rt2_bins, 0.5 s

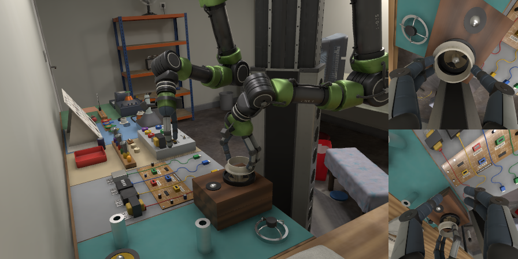R 335 -226 995, -1 -1 -100, -84 -54 1, 40, tips 0 -29 146, 12 28 146, -12 28 146. L 255 -24 928, 0 1 -100, -17 -99 -1, 67, tips 0 42 145, 12 -42 147, -12 -42 147. Base. Camera 961 326 1327, -76 -55 -35, -57 82 -7

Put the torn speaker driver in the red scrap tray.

0 105 181 112 127 130 204 174 128 128 128 128 128 128 128 128 128 171 207 136 127 129 200 149 128 128 128 128 128 128 128 128 128 128 128 128
